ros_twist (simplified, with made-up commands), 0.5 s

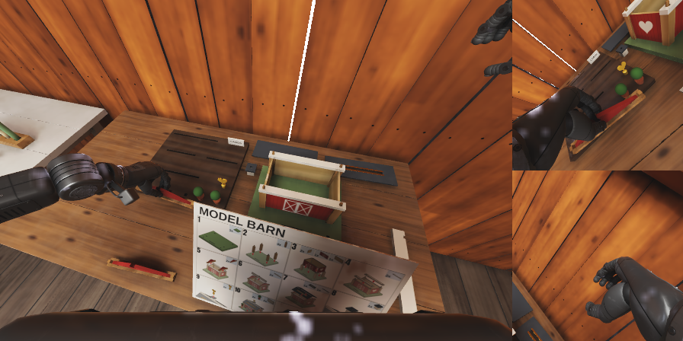R 407 -370 1291, 50 9 -86, 85 15 50, 40, tips 15 20 124, 21 74 125, 4 74 125, -12 75 122, -27 77 109. L 372 285 922, -1 0 -100, -89 45 0, 2, tips 17 -40 124, 22 -58 124, 4 -56 121, -10 -40 66, -22 -39 59. Base. Head 0 52. Camera 70 0 1425, 60 0 -80, 0 -100 0

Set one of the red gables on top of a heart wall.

right_twist: {linear: {x: 0.002, y: -0.001, z: -0.001}, angular: {x: 0.00, y: 0.00, z: 0.00}}
right_gripper: {position: 0.040}
right_thumb: {thumb_x: 0.000, thumb_y: 0.000, thumb_z: 0.000}
right_index: {index_x: 0.000, index_y: 0.000, index_z: 0.000}
right_middle: {middle_x: 0.000, middle_y: 0.000, middle_z: 0.000}
right_ring: {ring_x: 0.000, ring_y: 0.000, ring_z: 0.000}
right_little: {little_x: 0.000, little_y: 0.000, little_z: 0.000}
left_twist: {linear: {x: 0.053, y: -0.221, z: 0.078}, angular: {x: 0.03, y: 0.04, z: -0.98}}
left_gripper: {position: 0.000}
left_thumb: {thumb_x: 0.000, thumb_y: 0.000, thumb_z: 0.000}
left_index: {index_x: 0.000, index_y: 0.000, index_z: 0.000}
left_middle: {middle_x: 0.000, middle_y: 0.000, middle_z: 0.000}
left_ring: {ring_x: 0.000, ring_y: 0.000, ring_z: 0.000}
left_little: {little_x: 0.000, little_y: 0.000, little_z: 0.000}
cmd_vel: {linear: {x: 0.000, y: 0.000}, angular: {z: 0.000}}
head: {pan: 0.00, tilt: 0.00}
